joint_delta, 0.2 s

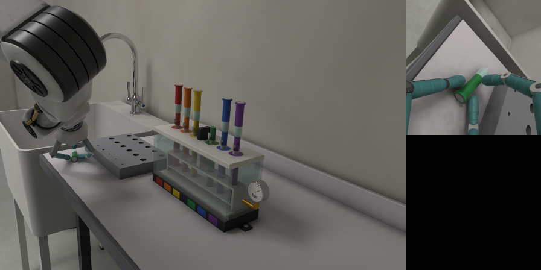R joints 33 66 -88 124 10 -22 97, 423 -89 23, 40 61 -69, 91 -19 36, 28, tips 0 -20 200, 18 11 199, -17 10 200. Torso joints 486. Base. Camera -128 -972 411, 77 56 -30, 60 -80 5

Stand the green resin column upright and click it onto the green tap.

R493494500488489507506501i500500500m500500500 B500500500
